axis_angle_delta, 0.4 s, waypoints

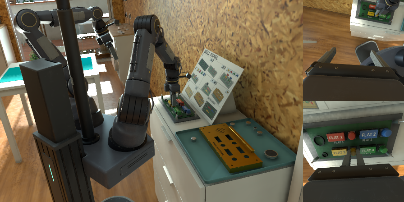R 475 -66 858, 0 0 -100, -57 -82 0, 16. L 336 213 1123, 27 -15 -95, -50 -86 0, 110. Base. Camera -556 -875 1493, 66 62 -43, 66 -75 -7

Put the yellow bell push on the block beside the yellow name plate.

right position: 0.0 0.0 -0.2; gripper: 3.1
base: 0.0 0.0 0.0
